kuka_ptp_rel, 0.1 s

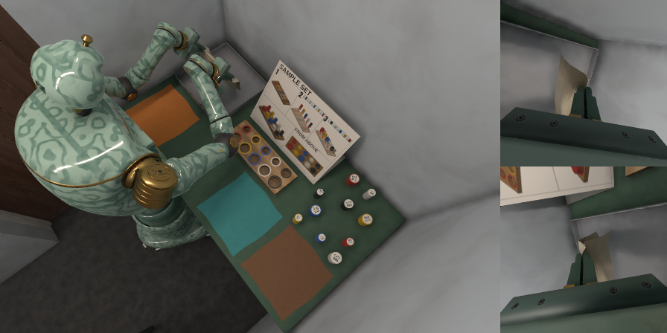R joints 58 1 -60 91 52 -124 17, 562 10 177, 63 -7 -77, -77 7 -64, 2. L joints 34 10 -14 110 48 -116 141, 578 201 179, 64 -5 -77, 77 -8 64, 2. Torso joints 344. Base. Camera 93 -578 1164, 24 24 -94, 70 -71 -1

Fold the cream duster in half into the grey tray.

R: GRIP(3.1)
L: GRIP(0.9)
SET_base({forward 0.8, left 0.5, turn_left 0.00})
